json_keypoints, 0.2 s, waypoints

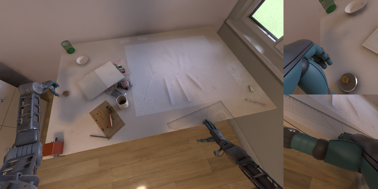R 384 -439 738, 2 0 -100, 98 20 2, 96, tips 120 12 55, 26 141 100, 4 155 100, -15 143 99. L 459 723 848, 0 0 -100, -80 -60 1, 72, tips 15 -3 125, 21 -90 126, 4 -90 125, -12 -91 122. Base. Head 12 64. Camera 221 13 1557, 43 9 -90, 21 -98 0
{"right": {"points": [381.7, -439.7, 858.3, 326.8, -451.1, 737.4, 440.3, -427.5, 739.3], "thumb": [120.1, 12.4, 54.6], "index": [25.6, 140.7, 99.8], "middle": [4.2, 154.6, 100.2], "ring": [-14.6, 142.9, 99.5]}, "left": {"points": [459.4, 723.6, 967.6, 422.2, 695.6, 847.8, 495.7, 750.6, 847.4], "thumb": [15.0, -3.4, 124.5], "index": [21.1, -90.4, 125.5], "middle": [4.1, -90.0, 125.3], "ring": [-12.5, -90.9, 121.6]}, "base": [0.0, 0.0, 0.000], "head": [0.210, 1.117]}

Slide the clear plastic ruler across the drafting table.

{"right": {"points": [382.5, -439.3, 868.9, 325.3, -451.2, 749.1, 438.8, -427.3, 748.7], "thumb": [120.3, 12.4, 55.0], "index": [27.2, 141.7, 98.8], "middle": [3.3, 144.5, 110.8], "ring": [-16.0, 144.3, 97.4]}, "left": {"points": [458.6, 724.0, 967.6, 421.3, 696.0, 847.8, 494.9, 751.1, 847.3], "thumb": [15.2, -3.7, 124.5], "index": [21.0, -89.9, 125.3], "middle": [4.1, -90.1, 125.3], "ring": [-12.5, -90.7, 121.6]}, "base": [0.1, 0.0, 0.000]}
